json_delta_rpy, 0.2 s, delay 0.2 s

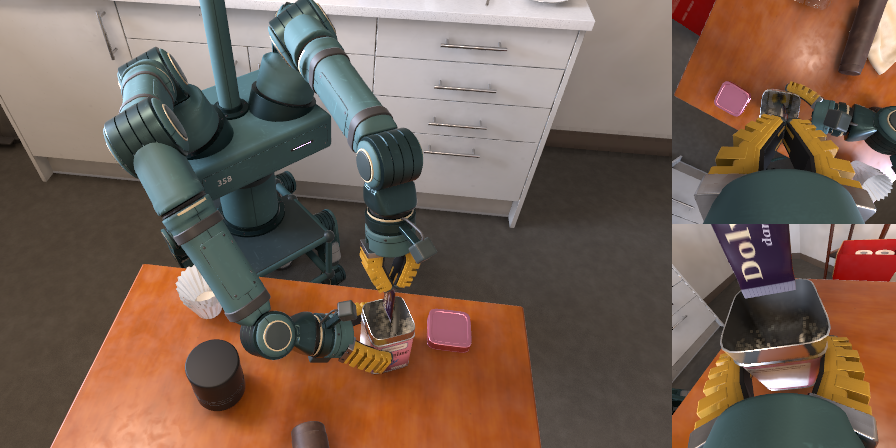R 709 -118 62, 33 84 -44, 93 -36 0, 67. L 714 -103 214, 24 -10 -97, -36 -93 1, 0. Camera 1040 -452 831, -55 41 -73, 60 80 0

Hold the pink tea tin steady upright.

{"right": {"grip": 0.63}, "left": {"position": {"x": 0.4, "y": 0.6, "z": -25.8}}}
